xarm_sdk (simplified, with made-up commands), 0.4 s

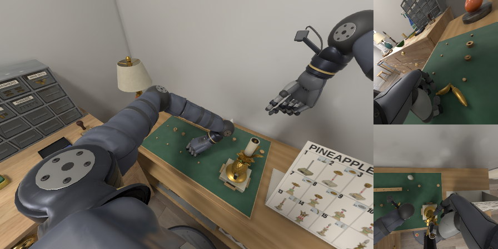R 549 48 342, -53 44 -72, 63 -36 -69, 11, tips 15 28 124, 15 65 125, 7 44 74, -10 41 66, -21 39 59. L 445 262 14, -5 9 -99, 75 -65 -9, 8, tips 17 -30 106, 18 -64 108, 7 -43 74, -10 -40 66, -21 -39 59. Base. Camera 113 51 613, 55 44 -71, 63 -78 0
right.set_servo_cartesian([549.4, 48.3, 341.7, -136.4, -4.8, 55.6])
right.set_gripper_position(100)
right.move_thumb(14.8, 28.2, 124.1)
right.move_index(15.3, 65.0, 125.2)
right.move_middle(6.5, 44.0, 73.8)
right.move_ring(-9.7, 40.5, 65.7)
right.move_little(-21.3, 39.0, 59.4)
left.set_servo_cartesian([444.5, 262.4, 14.2, -174.6, -2.2, 48.6])
left.set_gripper_position(75)
left.move_thumb(17.3, -30.2, 106.4)
left.move_index(17.8, -63.9, 107.9)
left.move_middle(6.6, -43.3, 74.4)
left.move_ring(-9.9, -40.2, 66.3)
left.move_little(-21.2, -39.3, 59.2)
base.move(0.0, 0.0, 0.0)

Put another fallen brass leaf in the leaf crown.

right.set_servo_cartesian([549.4, 48.4, 341.7, -136.4, -4.8, 55.6])
right.set_gripper_position(104)
right.move_thumb(14.7, 28.1, 124.0)
right.move_index(15.2, 65.2, 125.2)
right.move_middle(6.5, 44.0, 73.9)
right.move_ring(-9.8, 40.6, 65.1)
right.move_little(-20.9, 39.0, 58.8)
left.set_servo_cartesian([444.2, 263.1, 4.7, -174.6, -2.2, 48.6])
left.set_gripper_position(77)
left.move_thumb(17.3, -29.8, 107.2)
left.move_index(17.8, -64.0, 107.9)
left.move_middle(6.6, -43.3, 74.5)
left.move_ring(-10.0, -40.2, 66.5)
left.move_little(-20.9, -39.3, 59.2)
